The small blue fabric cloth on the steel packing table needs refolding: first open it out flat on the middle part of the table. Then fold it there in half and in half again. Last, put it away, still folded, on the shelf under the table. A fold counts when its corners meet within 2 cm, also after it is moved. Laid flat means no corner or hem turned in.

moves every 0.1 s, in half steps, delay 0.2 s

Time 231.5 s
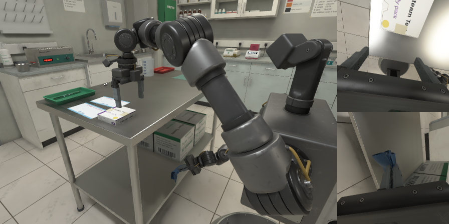C524 R514696468425560528449421533004e617644492 L464560408500600500554500584110e510504362

R390508574e422484491
R391508572e417484484
R390508572e408482476
R397514566e406482468
R435540544e428496460
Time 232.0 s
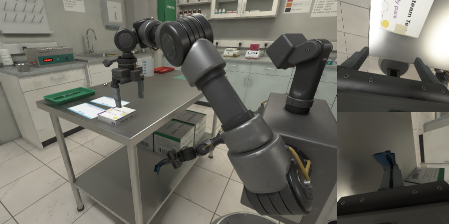C524 R486698486423557529452418531004e599641490 L464560408500600500554500584110e510504362

R482568513e462514456
R528578483
R553570466
R565562456496500495500
R566560454492500489500
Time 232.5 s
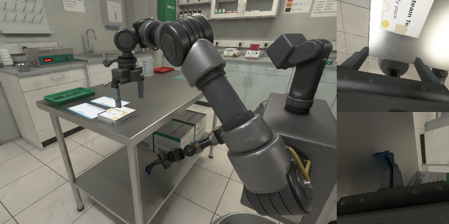C524 R474709493423557529451419532004e586642481 L464561408500600500554500584110e510504362

R557554463489500483500
R548548467488498480500
R533534477487500482500
R525526484490500485500
R514514492
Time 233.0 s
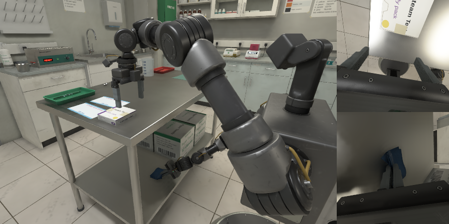C524 R489723484429566525444426536004e594648479 L464561408500600500554500584110e510504362

hold
R502502501499500497500
hold
hold
hold
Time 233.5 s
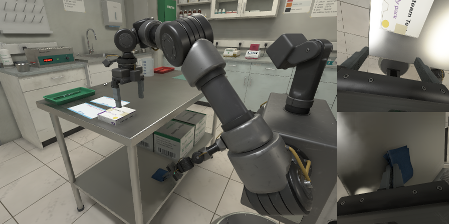C524 R492726482433571522439431539005e595648480 L464561408500600500554500584110e510504362

R497498501498500499520
R494496503
R490492506
R494494503
R504490500
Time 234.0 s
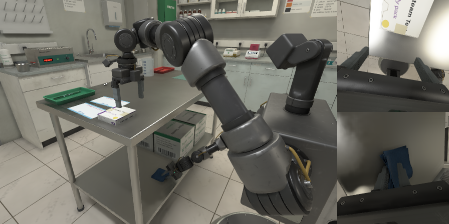C524 R491725482434572522439431540024e595648480 L464560408500600500554500584110e510504362

R520484493
R539478487
R549470481500500500535
R556454478e557488538
R556434474500500500540
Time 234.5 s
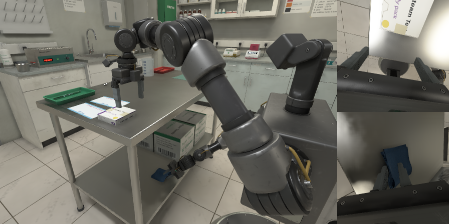C524 R496722481434572522439432540025e599647483 L464561408500600500554500584110e510504362

R551420478500500500540
R551414482500500500540
R550414493500500500540
R547418498500500500528
R529446502
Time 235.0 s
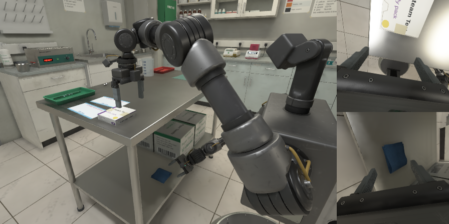C524 R510704476434572522439432540089e613643492 L464561408500600500554500584110e510504362

R511476501
hold
hold
hold
hold
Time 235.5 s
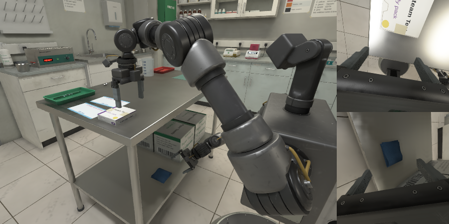C524 R515695476434572522439432540110e619639497 L464561408500600500554500584110e510504362

hold
hold
hold
hold
hold
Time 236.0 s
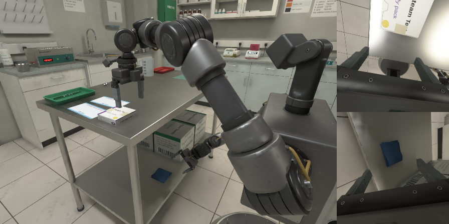C524 R515695476434572522439432540110e619639497 L464561408500600500554500584110e510504362

hold
hold
hold
hold
hold
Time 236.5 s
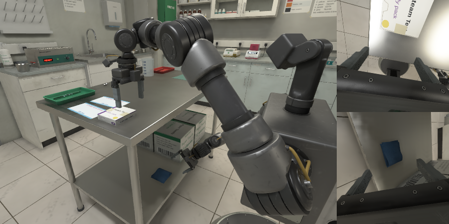C524 R515695476434572522439432540110e619639497 L464561408500600500554500584110e510504362

done
